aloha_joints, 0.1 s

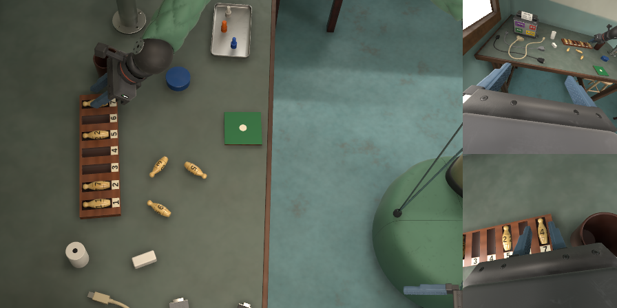R joints -11 110 -22 97 -129 35 87, 667 -897 50, 49 -48 -72, -70 -71 0, 34. L joints 37 22 -32 127 -131 68 6, 700 -48 207, 52 -78 -35, -83 -55 0, 110. Torso joints 566. Camera 1127 -170 1351, -37 -26 -89, -63 77 4
[0.654, 0.378, -0.552, 2.219, -2.287, 1.183, 0.101, 1.00, -0.194, 1.919, -0.379, 1.701, -2.245, 0.616, 1.512, 0.31, 0.566]

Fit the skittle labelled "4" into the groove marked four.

[0.654, 0.378, -0.552, 2.219, -2.286, 1.184, 0.102, 1.00, -0.207, 1.898, -0.368, 1.698, -2.270, 0.622, 1.522, 0.31, 0.566]
